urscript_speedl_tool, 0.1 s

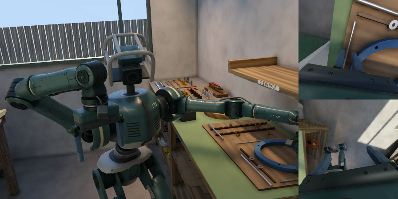R -152 308 596, 0 100 0, -80 0 -59, 110. L 564 569 826, 0 100 0, -16 0 99, 22. Base. Camera 623, -2 28 96, 100 7 0

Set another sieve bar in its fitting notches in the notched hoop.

speedl(in_tool([0.000, 0.000, 0.000, 0.00, 0.00, 0.00]), a=5) # right
rq_move(0) # right
speedl(in_tool([0.003, -0.002, 0.065, 0.00, 0.00, 0.00]), a=5) # left
rq_move(204) # left
set_base([0.000, 0.000, 0.00])
